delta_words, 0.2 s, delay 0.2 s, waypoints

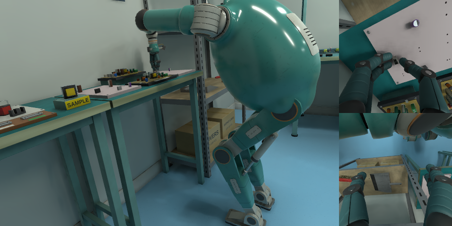R 369 -86 1343, 0 100 1, -62 1 -79, 126, tips 0 -75 146, 12 74 147, -12 74 147. L -97 104 1364, 1 100 -1, 47 -1 -89, 15, tips 0 17 146, 12 -15 146, -12 -15 147. Base. Camera 949, -4 29 96, 99 12 0

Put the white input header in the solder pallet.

R up 1 tipnear 1 L left 1 down 9 tipaway 0 close 1t500501500i500500500m500499500 B500500500
